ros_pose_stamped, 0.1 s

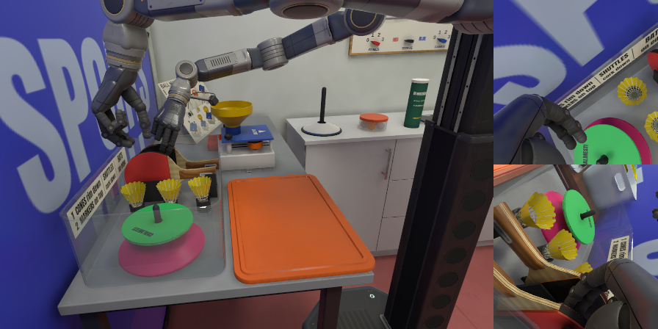R 671 -170 141, 42 0 -91, -1 100 0, 19, tips 15 30 125, 24 63 125, 6 64 126, -10 40 66, -21 39 60. L 676 70 257, -35 0 -94, -94 0 35, 23, tips 15 -28 125, 23 -66 126, 6 -67 125, -10 -40 66, -21 -39 60. Base. Camera 500 651 435, -7 -91 -40, -99 10 -3
right_pose: {position: {x: 0.6708, y: -0.1705, z: 0.1405}, orientation: {x: -0.003, y: 0.976, z: 0.000, w: 0.216}}
right_gripper: {position: 0.0188}
right_thumb: {thumb_x: 0.0147, thumb_y: 0.0299, thumb_z: 0.1248}
right_index: {index_x: 0.0236, index_y: 0.0633, index_z: 0.1254}
right_middle: {middle_x: 0.0064, middle_y: 0.0641, middle_z: 0.1257}
right_ring: {ring_x: -0.0098, ring_y: 0.0403, ring_z: 0.0659}
right_little: {little_x: -0.0215, little_y: 0.0386, little_z: 0.0597}
left_pose: {position: {x: 0.6757, y: 0.0701, z: 0.2574}, orientation: {x: 0.696, y: -0.696, z: -0.125, w: 0.125}}
left_gripper: {position: 0.0234}
left_thumb: {thumb_x: 0.0147, thumb_y: -0.0278, thumb_z: 0.1246}
left_index: {index_x: 0.0233, index_y: -0.0659, index_z: 0.1258}
left_middle: {middle_x: 0.0064, middle_y: -0.0666, middle_z: 0.1252}
left_ring: {ring_x: -0.0097, ring_y: -0.0404, ring_z: 0.0660}
left_little: {little_x: -0.0212, little_y: -0.0391, little_z: 0.0597}
base: {forward: 0.0000, left: 0.0000, turn_left: 0.000}

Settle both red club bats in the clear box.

right_pose: {position: {x: 0.6709, y: -0.1704, z: 0.1409}, orientation: {x: -0.003, y: 0.976, z: 0.000, w: 0.216}}
right_gripper: {position: 0.0072}
right_thumb: {thumb_x: 0.0147, thumb_y: 0.0369, thumb_z: 0.1248}
right_index: {index_x: 0.0236, index_y: 0.0583, index_z: 0.1254}
right_middle: {middle_x: 0.0064, middle_y: 0.0581, middle_z: 0.1257}
right_ring: {ring_x: -0.0099, ring_y: 0.0405, ring_z: 0.0659}
right_little: {little_x: -0.0215, little_y: 0.0392, little_z: 0.0589}
left_pose: {position: {x: 0.6757, y: 0.0703, z: 0.2573}, orientation: {x: 0.696, y: -0.696, z: -0.125, w: 0.125}}
left_gripper: {position: 0.0236}
left_thumb: {thumb_x: 0.0147, thumb_y: -0.0275, thumb_z: 0.1247}
left_index: {index_x: 0.0233, index_y: -0.0660, index_z: 0.1258}
left_middle: {middle_x: 0.0064, middle_y: -0.0667, middle_z: 0.1252}
left_ring: {ring_x: -0.0097, ring_y: -0.0403, ring_z: 0.0661}
left_little: {little_x: -0.0209, little_y: -0.0391, little_z: 0.0598}
base: {forward: 0.0000, left: 0.0001, turn_left: 0.000}
